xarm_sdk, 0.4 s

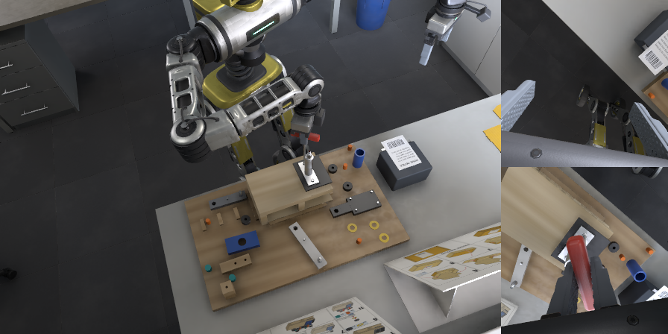R 383 -92 258, 0 0 -100, -50 86 0, 16. L 431 363 310, 1 0 -100, 17 -99 0, 110. Base. Camera 833 -533 1109, -47 27 -84, 62 78 -10
right.set_servo_cartesian([382.9, -91.6, 257.7, -179.9, -0.1, -149.9])
right.set_gripper_position(120)
left.set_servo_cartesian([430.9, 363.5, 309.6, 179.9, -0.5, 9.8])
left.set_gripper_position(850)
base.move(0.0, 0.0, 0.0)

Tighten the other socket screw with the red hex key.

right.set_servo_cartesian([382.9, -91.5, 256.5, -179.9, -0.1, -162.4])
right.set_gripper_position(85)
